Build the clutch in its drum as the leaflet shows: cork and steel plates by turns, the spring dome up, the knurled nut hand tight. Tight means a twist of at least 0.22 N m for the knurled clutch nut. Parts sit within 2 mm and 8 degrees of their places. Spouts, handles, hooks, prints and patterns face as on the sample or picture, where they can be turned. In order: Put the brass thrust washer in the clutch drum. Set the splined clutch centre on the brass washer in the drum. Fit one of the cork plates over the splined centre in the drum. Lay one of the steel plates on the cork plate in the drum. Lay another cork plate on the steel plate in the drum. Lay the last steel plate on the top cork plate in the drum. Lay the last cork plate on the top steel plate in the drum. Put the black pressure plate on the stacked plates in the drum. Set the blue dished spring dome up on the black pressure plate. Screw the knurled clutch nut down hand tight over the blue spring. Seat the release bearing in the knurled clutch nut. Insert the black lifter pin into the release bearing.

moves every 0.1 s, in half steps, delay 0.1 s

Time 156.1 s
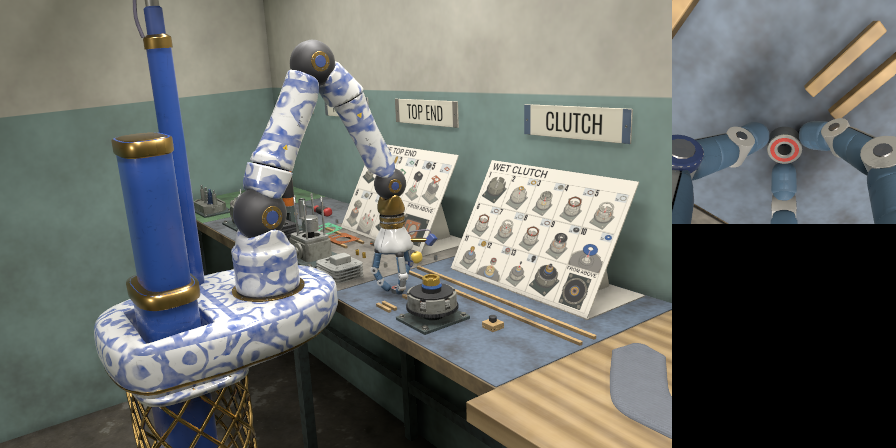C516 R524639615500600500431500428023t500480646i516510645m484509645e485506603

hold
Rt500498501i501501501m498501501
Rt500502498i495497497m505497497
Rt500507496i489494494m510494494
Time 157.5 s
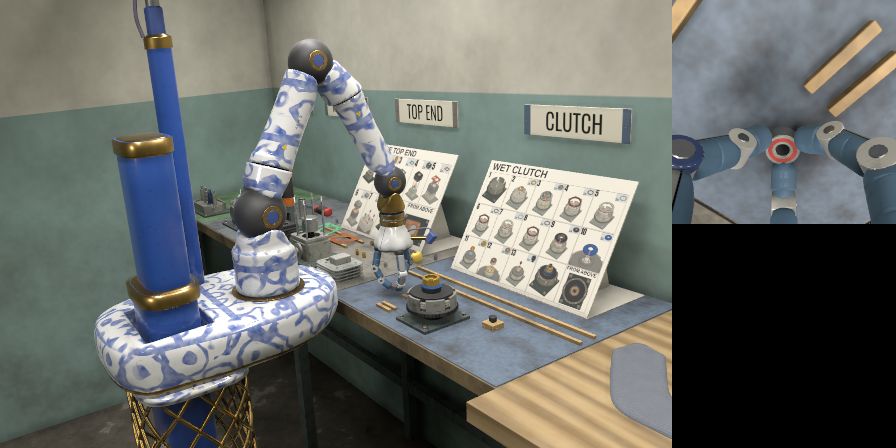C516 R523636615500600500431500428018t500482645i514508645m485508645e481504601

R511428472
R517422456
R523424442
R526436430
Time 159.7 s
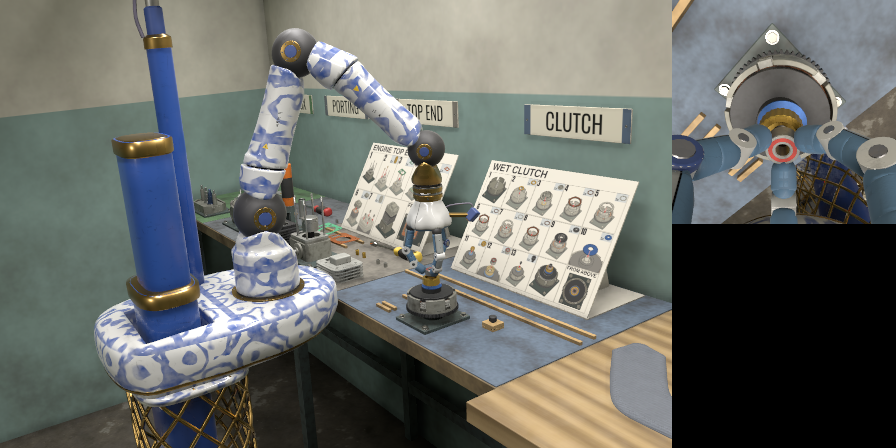C516 R540614571500600500431500428018t500482645i514508645m485508645e478500585

R501506502
R500510500
R500510500
hold
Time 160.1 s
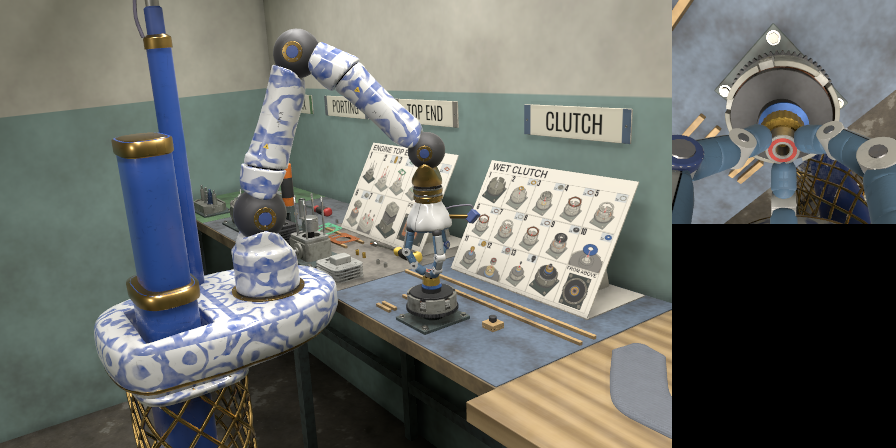C516 R540615572500600500431500428018t500482645i514508645m485508645e479500586

hold
hold
Rt500504498i495497497m506497497
Rt500499500i499500500m501500500
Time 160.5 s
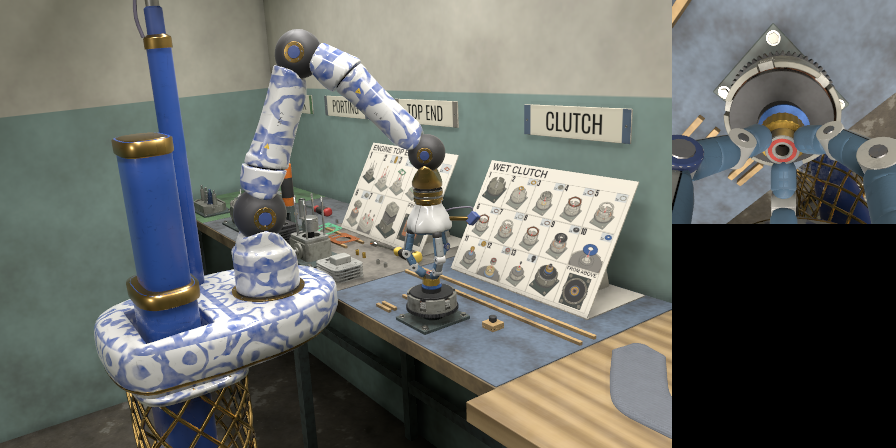C516 R540616572500600500431500428018t500482645i514508645m485508645e479501586

Ri501500500m499500500
Rt500499500m499500500
hold
hold
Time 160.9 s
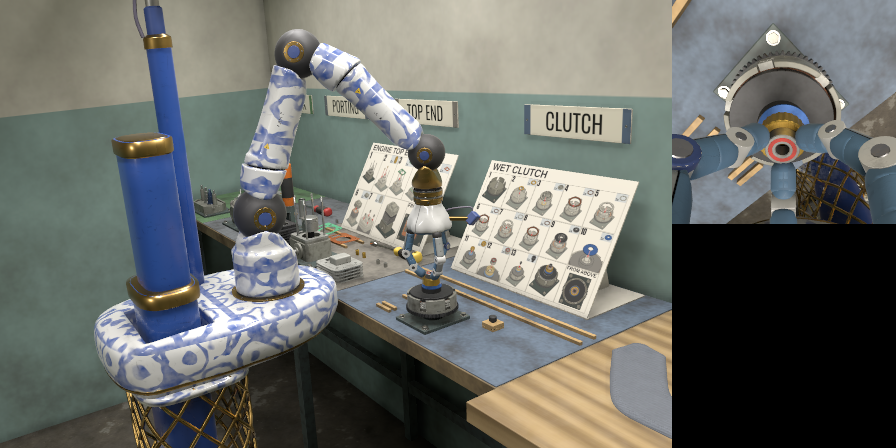C516 R540615572500600500431500428022t500480645i516509645m484509645e479501586

Ri499500500
hold
Rt500498500i502502500m498502500
Rt500497499
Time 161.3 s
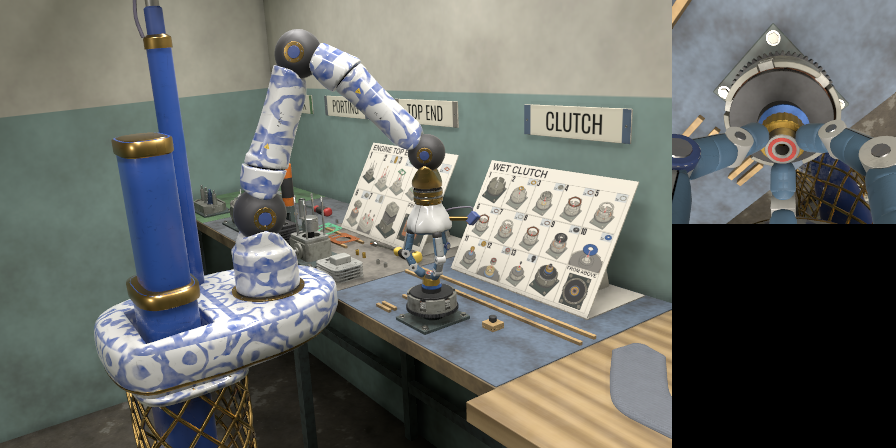C516 R540615572500600500431500428022t500480645i516509645m483509645e479501586

Rt500498500
Rt500498500i504502500m497502500
Rt500498501i504502501m497502501
Rt500498501m497502501
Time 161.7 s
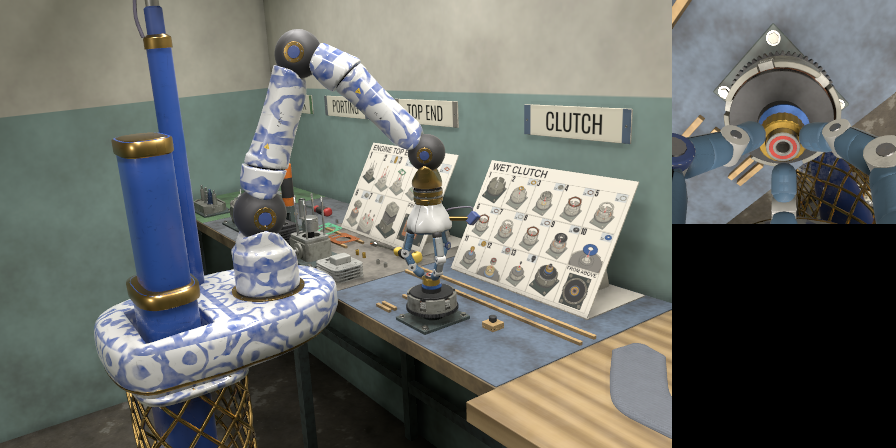C516 R540615572500600500431500428029t500477645i519511645m481511645e479501586

hold
Rt500499501
hold
R499498498i501500500
R499492498
R500484500t500505500i497498500m503498500
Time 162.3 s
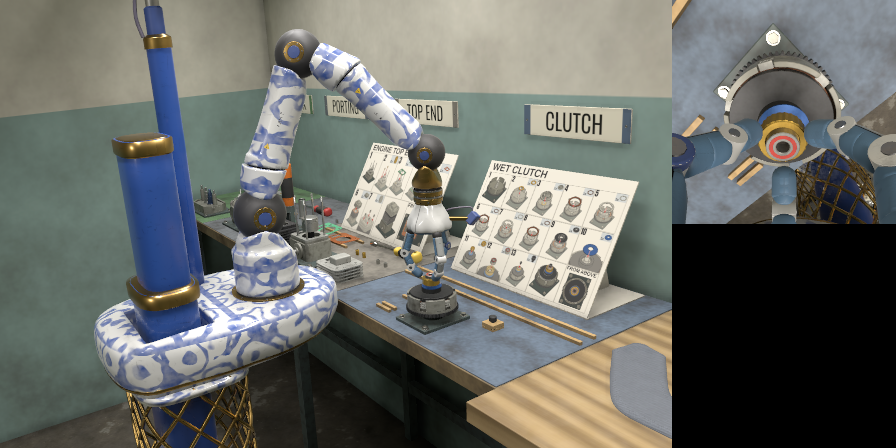C516 R540615572500600500431500428034t500475647i521512646m479512646e479500586

R502476499t500503499i496498499m503498499
R509474495t500501500i499500500m501500500
R520480490t500501500i499500500m501500500
R534494482t500506498i494497498m506497498
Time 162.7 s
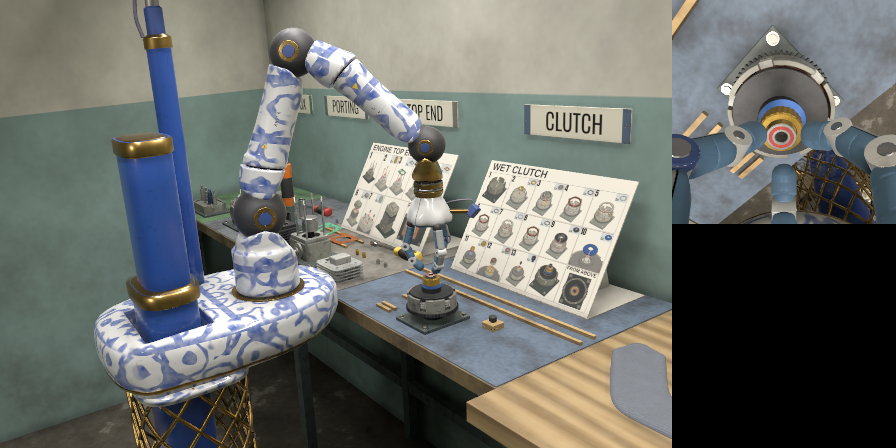C516 R542610571500600500431500428029t500477646i519511646m481511646e478500585

R549510474t500501500i501500500m499500500
R560528469t500504498i495497498m505497498
R567544465t500498501i502501501m498501501
R567556463t500501500i498499500m502499500e582544488
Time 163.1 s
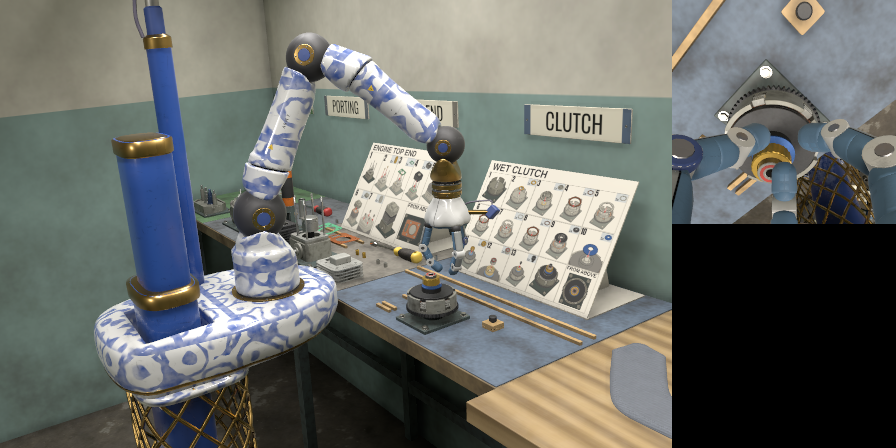C516 R552614565499600500431499428022t500481645i516509645m484510645e492506586

R565564463t500505498i493496497m507496497
R556562470t500510496i487493494m513493494
R544552478t500498502i503502502m497501502
R529536484t500494503i507504504m493504504
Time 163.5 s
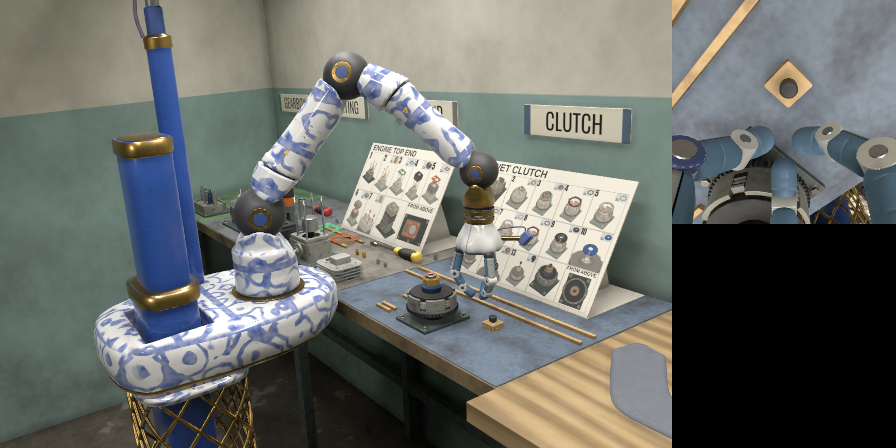C516 R565627558499600500431499428006t500487643i509505642m491505642e507516583

R516520491
R507508496
R502502499
R500500500
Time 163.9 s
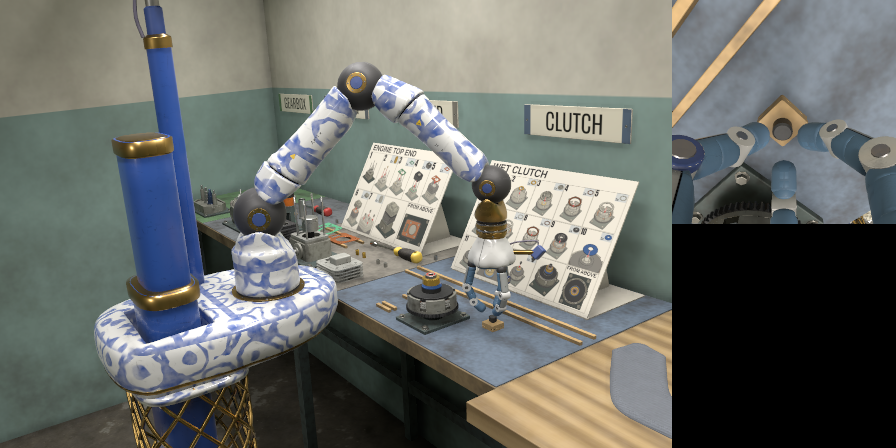C516 R568631557500600500431500428024t500480647i517510647m483510647e510519582

hold
hold
R500506500
R501514502
R502518501
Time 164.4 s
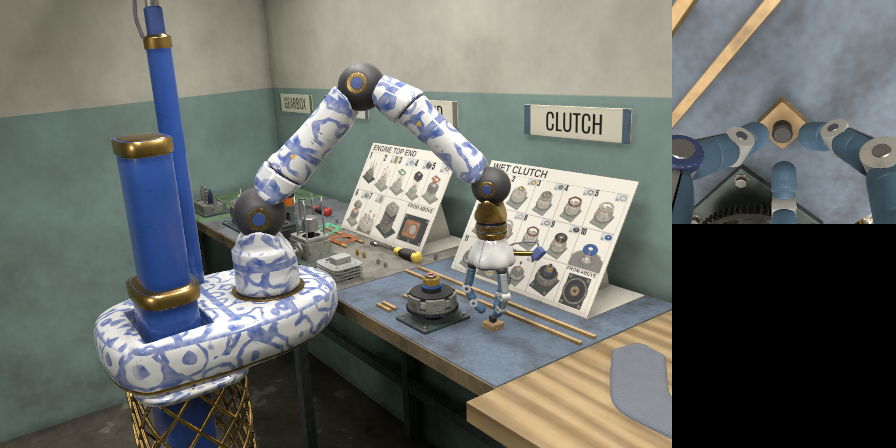C516 R568632557500600500431500428024t500480647i517510647m483510647e510519582

R502520499
R500518500
R500514500
hold
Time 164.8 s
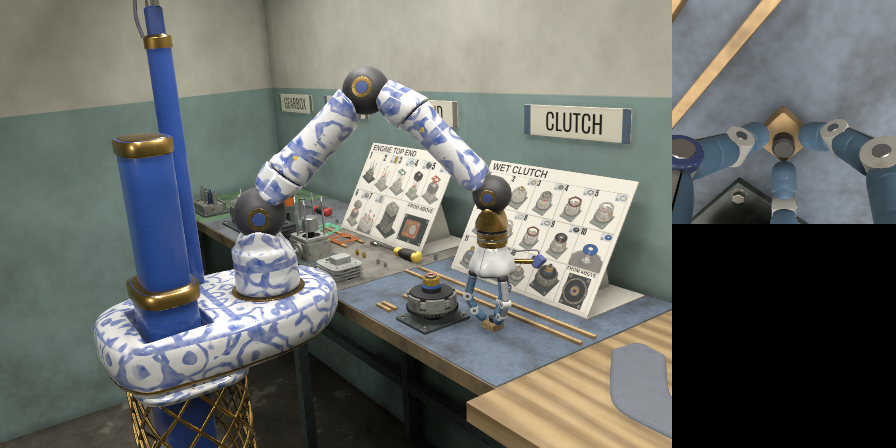C516 R569636557500600500431500428024t500480647i517510647m483510647e512521582

R500502500
Rt500503500i498498500m502499500
Rt500505500i496497500m504498500
Rt500505500i495497500
Rt500505500i499500500m504498500
